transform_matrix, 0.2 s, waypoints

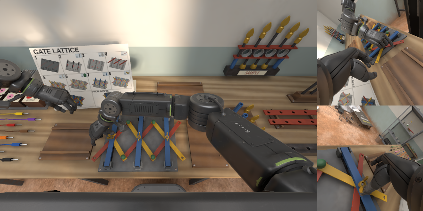R 333 230 51, 0 1 -100, -50 86 0, 51, tips 7 -4 104, 12 83 105, 5 37 62, -9 34 55, -18 33 50. L 414 362 150, 0 0 -100, 0 100 0, 20, tips 13 -23 104, 20 -56 105, 6 -56 105, -8 -34 56, -18 -33 50. Base. Head 0 55. Camera 126 4 597, 57 0 -82, 0 -100 0
right matrix: -0.864 -0.504 0.000 0.333 -0.504 0.864 0.005 0.230 -0.003 0.005 -1.000 0.051; gripper: 0.051; thumb: 0.007 -0.004 0.104; index: 0.012 0.083 0.105; middle: 0.005 0.037 0.062; ring: -0.009 0.034 0.055; little: -0.018 0.033 0.050
left matrix: -1.000 -0.004 -0.001 0.414 -0.004 1.000 0.004 0.362 0.001 0.004 -1.000 0.150; gripper: 0.020; thumb: 0.013 -0.023 0.104; index: 0.020 -0.056 0.105; middle: 0.006 -0.056 0.105; ring: -0.008 -0.034 0.056; little: -0.018 -0.033 0.050
base: 0.000 0.000 0.000
head: 0.000 0.959

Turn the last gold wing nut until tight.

right matrix: -0.864 -0.503 -0.003 0.322 -0.503 0.864 0.005 0.226 0.001 0.006 -1.000 0.051; gripper: 0.055; thumb: 0.014 -0.008 0.103; little: -0.018 0.032 0.049
left little: -0.017 -0.033 0.050
